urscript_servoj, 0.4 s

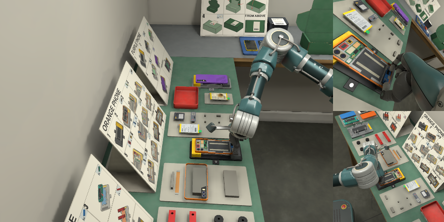R joints 114 19 -118 112 95 -100 159, 444 -75 27, -6 -3 -100, 26 -96 1, 21, tips 17 22 107, 17 70 108, 6 45 63, -10 43 56, -22 42 51. Torso joints 557. Base. Camera 378 825 833, 27 -76 -59, -94 -33 -2
servoj([1.9915, 0.3234, -2.0675, 1.9577, 1.6649, -1.7514, 2.7791])
rq_move(200)
set_thumb([0.017, 0.022, 0.107])
set_index([0.017, 0.070, 0.108])
set_middle([0.006, 0.045, 0.063])
set_ring([-0.010, 0.043, 0.056])
set_little([-0.022, 0.042, 0.051])
set_torso([0.557])
set_base([0.000, 0.000, 0.0000])

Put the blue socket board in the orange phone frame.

servoj([1.9878, 0.3144, -2.0729, 1.9630, 1.6544, -1.7523, 2.7865])
rq_move(241)
set_thumb([0.017, 0.026, 0.105])
set_index([0.017, 0.066, 0.106])
set_middle([0.006, 0.045, 0.062])
set_little([-0.021, 0.042, 0.051])
set_base([0.000, 0.000, -0.0001])
